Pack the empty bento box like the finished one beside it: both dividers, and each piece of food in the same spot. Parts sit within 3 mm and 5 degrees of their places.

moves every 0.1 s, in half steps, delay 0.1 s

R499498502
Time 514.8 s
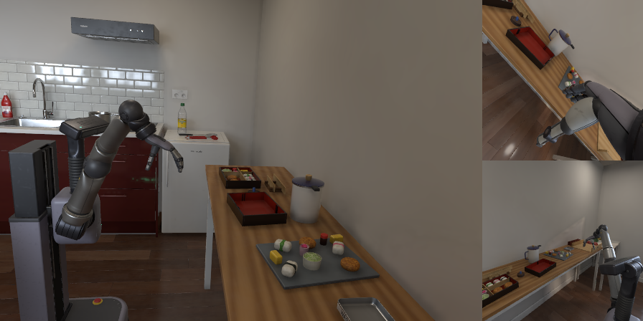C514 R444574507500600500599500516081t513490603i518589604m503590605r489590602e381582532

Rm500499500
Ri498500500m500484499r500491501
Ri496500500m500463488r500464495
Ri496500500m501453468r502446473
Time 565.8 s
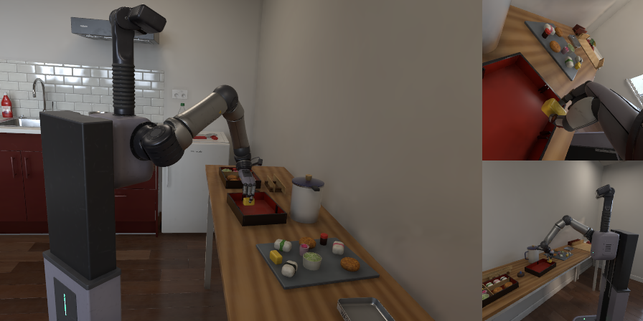C514 R516615561500600500528500404010t512523604i512556605m505536559r492535552e488518536

hold
R496514500
R497528498
R497538498
R498538499
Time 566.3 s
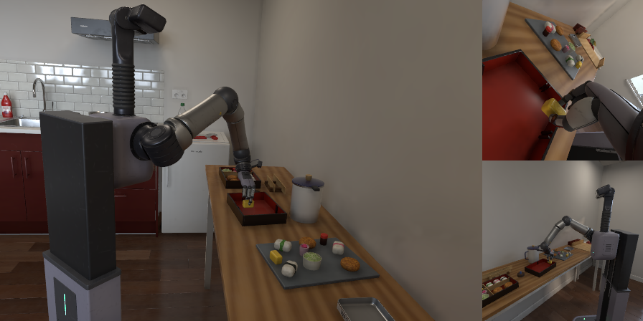C514 R516619561500600500528500404010t512523604i512556605m505536559r492535552e488520538

R497538501
R497538501502500501500
R497534501
R497528498
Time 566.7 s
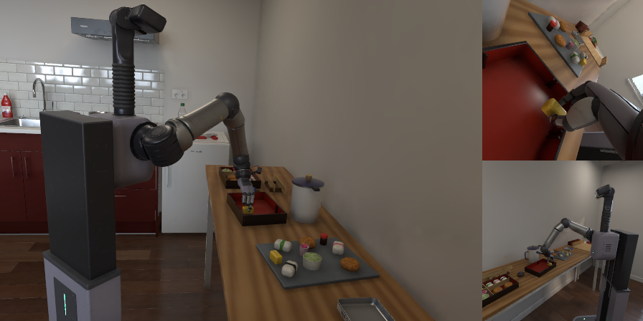C514 R516626561500600500528500404010t512523604i512556605m505536559r492535552e489525539

R498518499
R498514499
hold
R497504501t500503499i501497499
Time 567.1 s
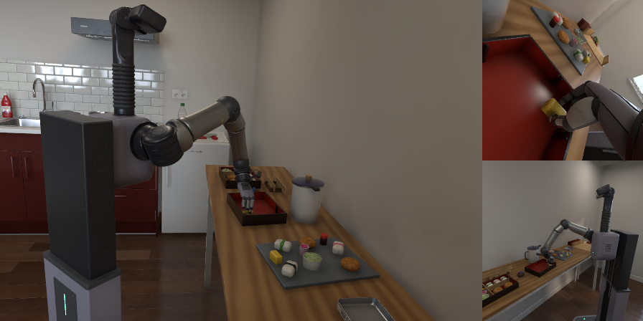C514 R516629561500600501528501404010t512523604i512556605m505536559r492535552e490528540

Rt500501500i500499500
Rt500499500i500501500
Rt500498500i500503500
Rt500498500i500503500
Rt500498500
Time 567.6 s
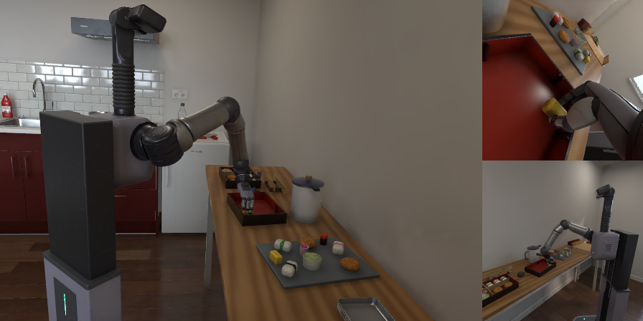C514 R516629561500600501528501404013t512522604i513558605m505536559r492535552e490528540

Ri500501500m500500501r500500501
Rm500500502r500499502
Rr500499503
Ri500499500m500500502
Rm500500502r500500502
hold
R498496499
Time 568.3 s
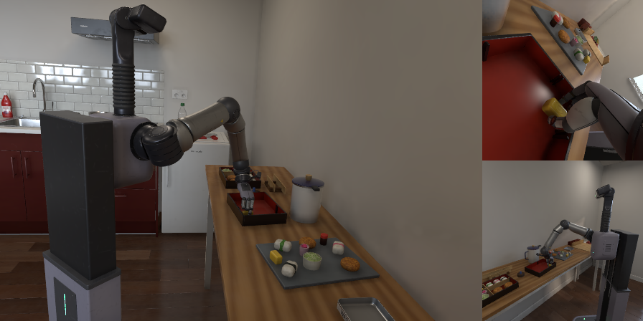C514 R516629561500600501528501404015t512520604i513559605m505536562r492534555e490528540

R498482499
R498464499t501496500i500504500
R497438498t501488500i500512500e490456485
R498420492i500511500e486440476
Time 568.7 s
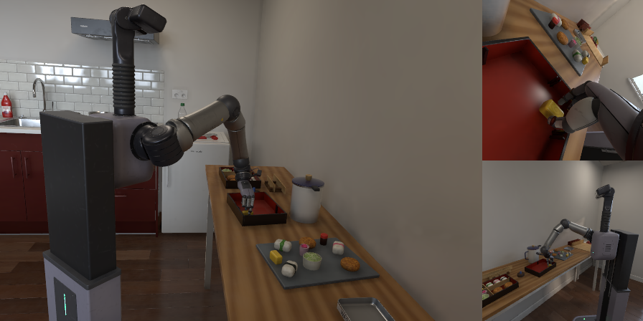C514 R516625561500600501528501404021t513516605i513563606m505536562r492534555e490524539

R504404470498498499500t500492500
R511400444498496499500
R520412412500494500500
R527430389500494500500
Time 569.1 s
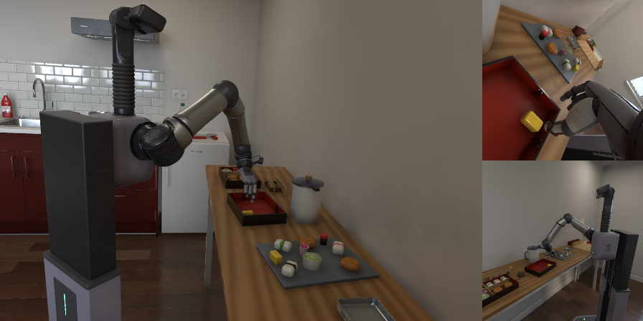C514 R518609553500600500530500405032t513508605i513570605m505536562r492534555e488510529

R529452374
R529466369498496499500e500448415
R530478367498496499500e498456418
R531486366498494499500e498464423
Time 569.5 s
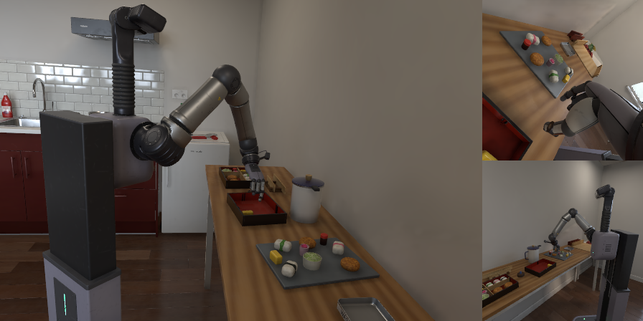C514 R523602531500600501533500406032t513508605i513570605m505536562r492534555e489500514

R529494365e500472424
R529500365500496500500e500480428
R531508366500496500500
R530516367498494499500
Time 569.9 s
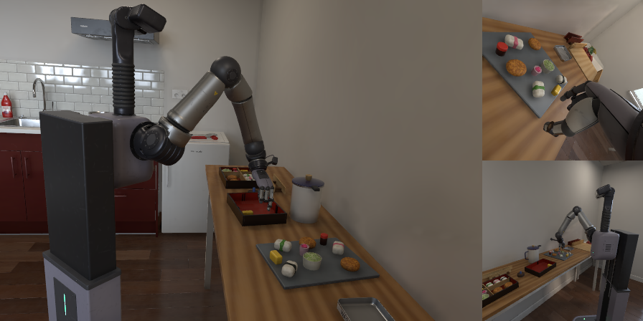C514 R529602508500600501535501406032t513508605i513570605m505536562r492534555e489496501

R528530371498494499500
R527544380498494499500
R524560398
R518570420498496499500
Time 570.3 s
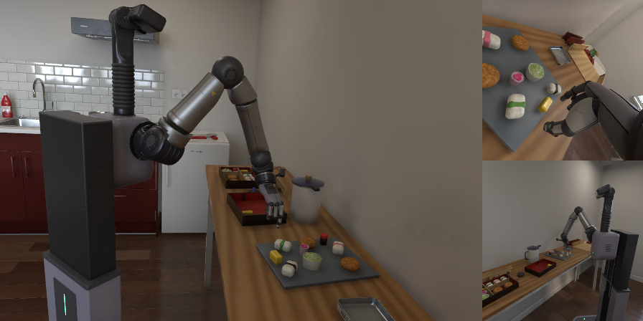C514 R534609487500600501538501408032t513508605i513570605m505536562r492534555e493498494

R512566447498496499500
R506554469498494499500
R502534485
hold
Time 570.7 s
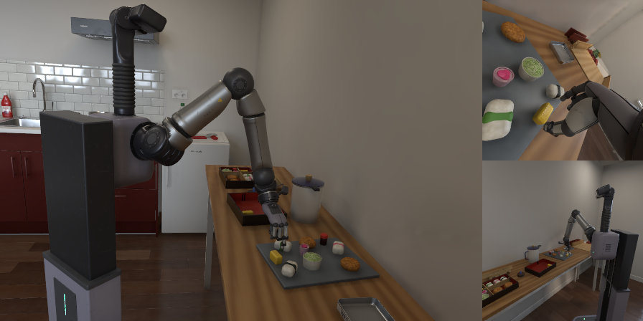C514 R536619479500600500541500409032t513508605i513570605m505536562r492534555e499505496

hold
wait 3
R499498502
R500498504
hold
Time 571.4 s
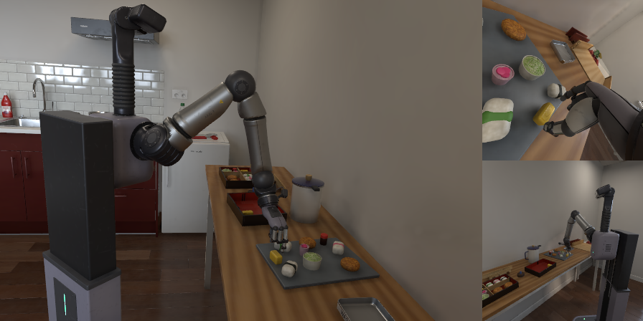C514 R536620479500600500541500409032t513508605i513570605m505536562r492534555e500506496

hold
hold
R499508497500502500500
R499516495502504501500
R498526496
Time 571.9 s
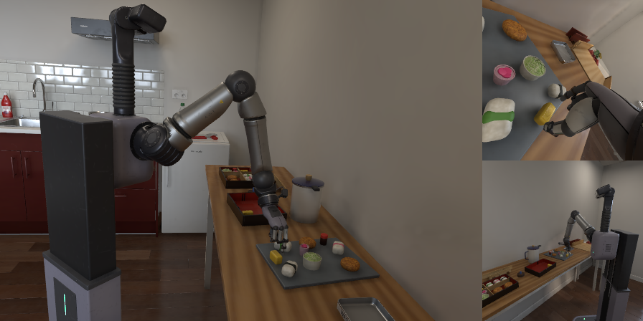C514 R536620479500600500541500409032t513508605i513570605m505536562r492534555e501507496

R498530499
R497528501
R499522502
R499514502
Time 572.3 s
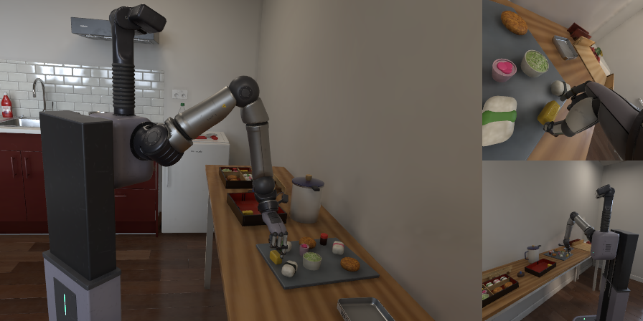C514 R536625479500600501540501408032t513508605i513570605m505536562r492534555e504511497

R498508499
hold
hold
hold
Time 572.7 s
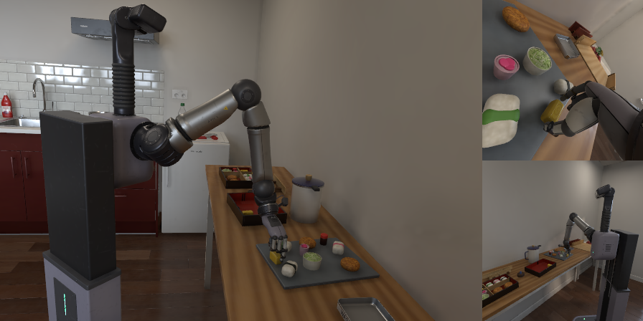C514 R536627479500600501540501408032t513508605i513570605m505536562r492534555e504512497

Rt500505500i500496500
Ri500495500
Rt500505500
Rt500504500i500495500
Rt500502500i500497500
Rt500503500i500497500m500500498r500500498
Rt500504499i500496499
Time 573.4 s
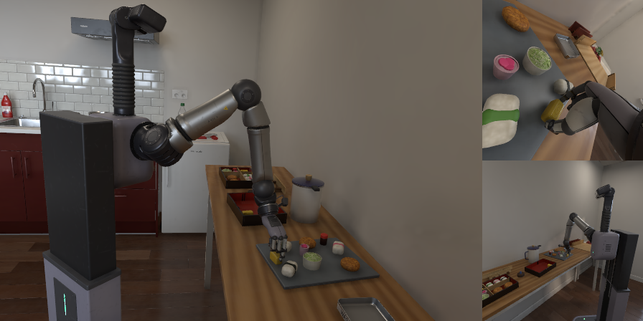C514 R536627479500600501540501408026t513512605i512565605m505536560r492534554e504512497

Rm500500498r500500497
Rm500500498
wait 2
R497482501
R497464501
R498436503
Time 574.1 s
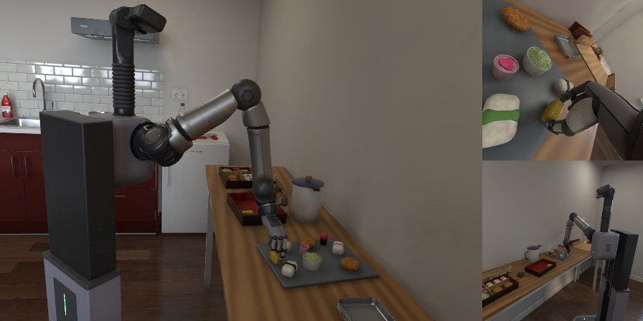C514 R536626479500600501540501408026t513513604i512565605m505536559r492534552e503510496

R496422507500496500500
R489418531500486500500
R481428558500474500500
R470444593498464499500
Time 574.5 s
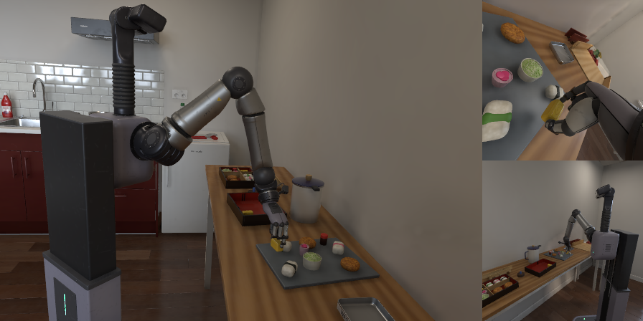C514 R535613482500600501544501410025t513513604i512565605m505536559r492534552e494500495

R463460617498458499500
R458476630498456499500
R457484635500454500500
R457490635499454502500
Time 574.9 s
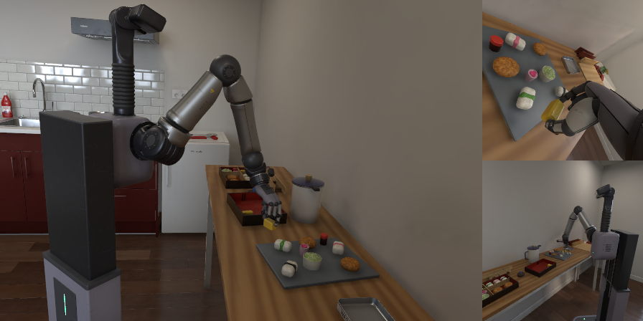C514 R529607501501600500564499423025t513513604i512565605m505536559r492534552e487495502

R457494635501454503500
R457496635500454500500
R456498636502454501500e476506558
R456502636500454500500
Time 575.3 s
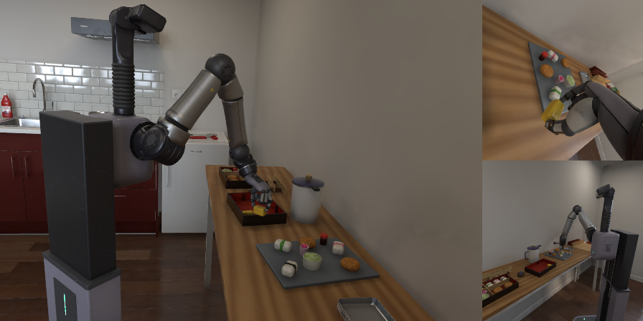C514 R522606524500600499583499444025t513513604i512565605m505536559r492534552e483495512

R456504636502454501500
R457510635500454500500
R459514628502454501500
R462522614500454500500
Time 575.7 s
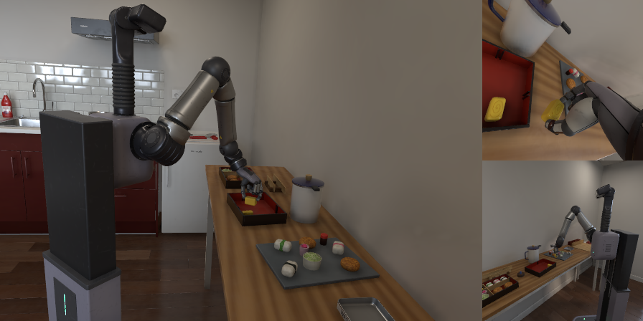C514 R515607547500600499595499468025t513513604i512565605m505536559r492534552e480498522

R468526597502456501500
R476528569502458501500
R484526544502462501500
R491516520500474500500
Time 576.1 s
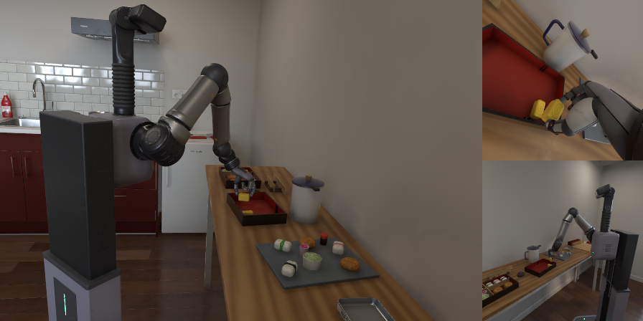C514 R510611563500600499600500493025t513513604i512565605m505536559r492534552e479503529

hold
R497500501
hold
hold
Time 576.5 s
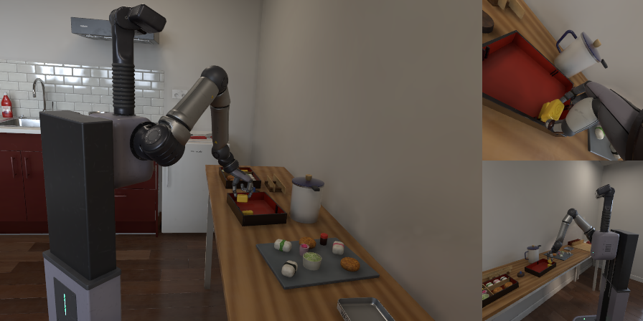C514 R510613565500600499600500502025t513513604i512565605m505536559r492534552e479503530

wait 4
B499497503
Rt499504500i501496500m500500499 B495487511
B490473522
B486459533
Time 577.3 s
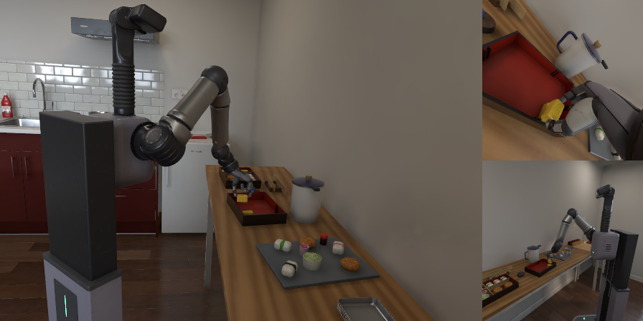C514 R510613564500600499600500505025t512513604i513565605m505536558r492534552e481503528

B483449541
R504500493 B481443546
B481441548
B482443547
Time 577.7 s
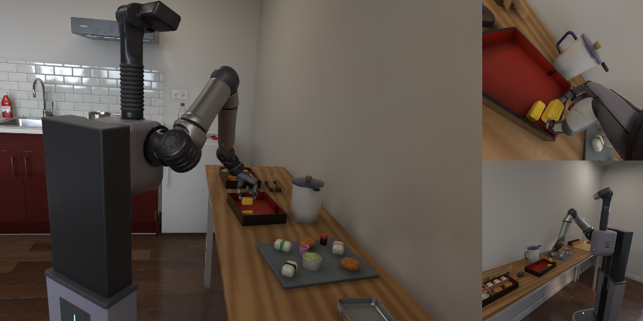C514 R516613557500600499599500517025t512513604i513565605m505536558r492534552e491503518

B483449542
B486458534
B490471524
B495485513
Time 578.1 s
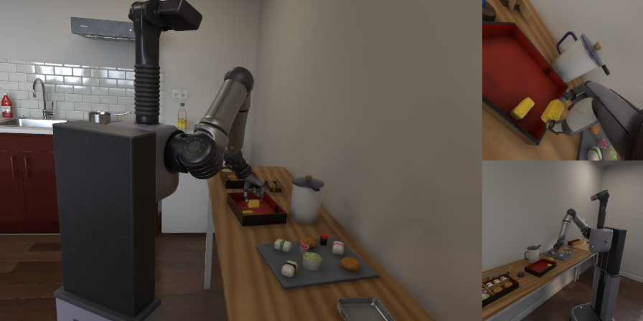C514 R521613552500600500596500527025t512513604i513565605m505536558r492534552e499503512

Rt501504500
hold
hold
hold
